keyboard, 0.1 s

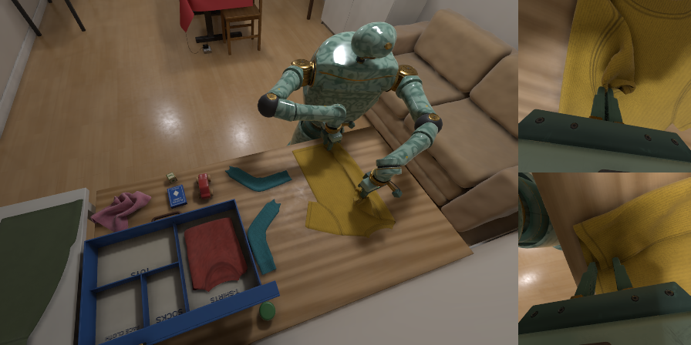R 370 884 743, 10 99 3, 31 0 -95, 29. L 485 878 470, 0 100 0, -91 0 -42, 3. Base. Camera 1677, 3 84 54, 100 -4 0

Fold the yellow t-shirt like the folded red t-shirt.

R> a4 s2 l1 L> a3 r4 s2 q1 x2
